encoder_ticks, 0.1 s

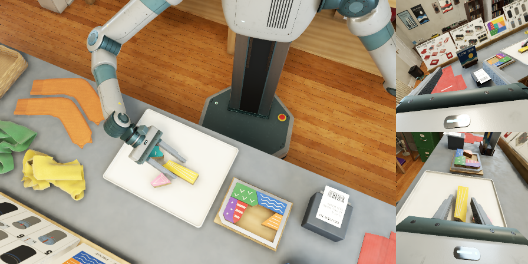R joints 29 50 -42 100 -81 54 -57, 577 -178 41, 18 80 -57, 97 -22 0, 55. L joints -1 37 59 134 86 -89 157, 453 483 342, 88 -35 -33, -42 -89 -19, 128. Torso joints 795. Base. Camera 905 39 1115, -40 -16 -90, -27 96 -4
2377,2614,1570,3190,1122,2658,1394,55,2035,2473,2715,3578,3025,1036,3835,128,795,0,0,2048

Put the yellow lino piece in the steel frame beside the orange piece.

2373,2611,1569,3184,1121,2656,1387,55,2035,2473,2715,3577,3024,1036,3835,128,795,0,0,2048
